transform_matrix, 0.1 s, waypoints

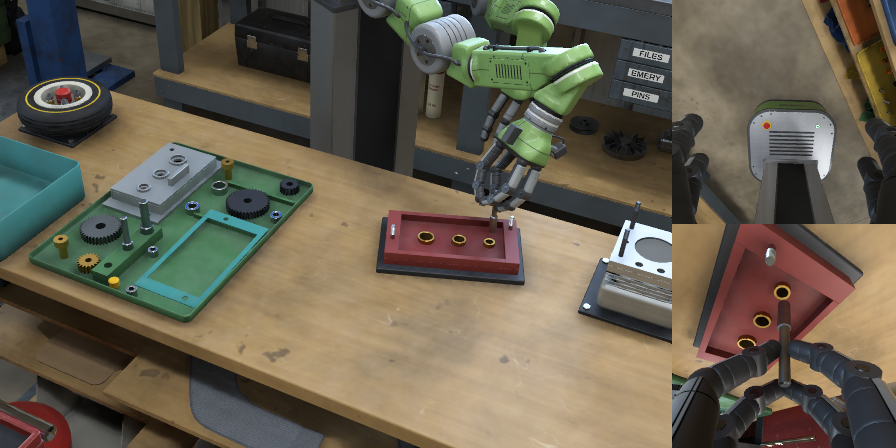R 657 -274 128, -6 -50 -87, 99 -11 -1, 3, tips 19 -9 147, 18 10 146, -18 4 146, -18 -6 146. L 386 47 31, 0 0 -100, 0 -100 0, 126, tips 18 74 147, 18 -74 147, -18 -74 147, -18 74 147. Base. Camera 1546 -1172 984, -67 44 -60, 54 84 2
right matrix: 0.090 0.994 -0.059 0.657 0.861 -0.107 -0.498 -0.274 -0.501 -0.006 -0.865 0.128; gripper: 0.003; thumb: 0.019 -0.009 0.147; index: 0.018 0.010 0.146; middle: -0.018 0.004 0.146; ring: -0.018 -0.006 0.146
left matrix: 1.000 0.000 -0.001 0.386 0.000 -1.000 0.000 0.047 -0.001 0.000 -1.000 0.031; gripper: 0.126; thumb: 0.018 0.074 0.147; index: 0.018 -0.074 0.147; middle: -0.018 -0.074 0.147; ring: -0.018 0.074 0.147
base: 0.000 0.000 0.000

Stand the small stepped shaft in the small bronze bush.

right matrix: 0.089 0.995 -0.053 0.657 0.864 -0.104 -0.493 -0.274 -0.495 -0.002 -0.869 0.118; gripper: 0.000; thumb: 0.019 -0.001 0.143; index: 0.019 -0.002 0.141; middle: -0.018 -0.005 0.142; ring: -0.018 0.003 0.141
base: 0.000 0.000 0.001
